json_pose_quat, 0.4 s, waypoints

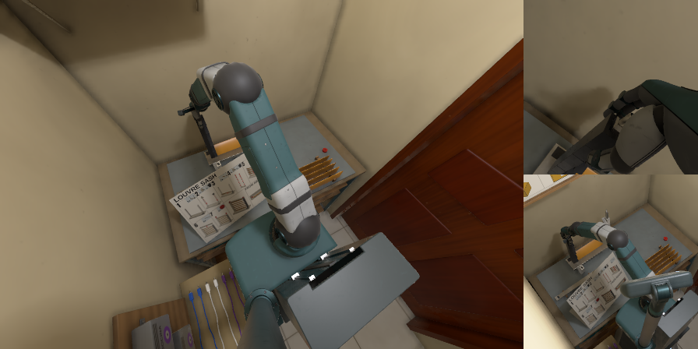R 722 87 1094, 1 11 -99, 100 -4 0, 50, tips 15 14 124, 24 79 126, 6 79 125. Base. Camera -1 140 1695, 45 -25 -86, -49 -87 0
{"arm": {"position": [0.722, 0.087, 1.094], "rotation": [0.037, -0.721, -0.691, -0.040], "gripper": 0.050, "thumb": [0.015, 0.014, 0.124], "index": [0.024, 0.079, 0.126], "middle": [0.006, 0.079, 0.125]}, "base": [0.000, 0.000, 0.000]}

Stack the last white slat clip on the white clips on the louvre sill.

{"arm": {"position": [0.720, 0.059, 1.130], "rotation": [0.038, -0.739, -0.671, -0.047], "thumb": [0.015, 0.013, 0.124], "index": [0.024, 0.080, 0.126], "middle": [0.006, 0.080, 0.125]}}
